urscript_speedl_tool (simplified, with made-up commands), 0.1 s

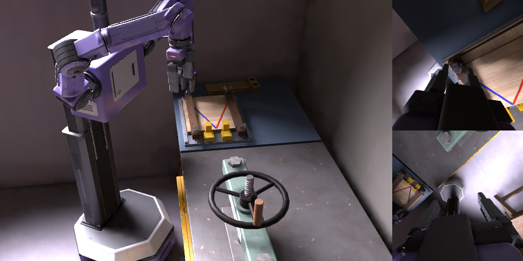R -58 648 1218, 0 100 0, -40 0 -92, 94. L -60 1098 1980, 0 100 0, 82 0 -57, 43. Base. Camera 1197, -1 57 82, 100 1 0

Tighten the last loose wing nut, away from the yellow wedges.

right: speedl(in_tool([0.000, 0.000, 0.000, 0.00, 0.00, 0.00]), a=5)
right: rq_move(0)
left: speedl(in_tool([0.004, 0.009, -0.129, 0.00, 0.01, 0.78]), a=5)
left: rq_move(138)
set_base([0.000, 0.000, 0.00])
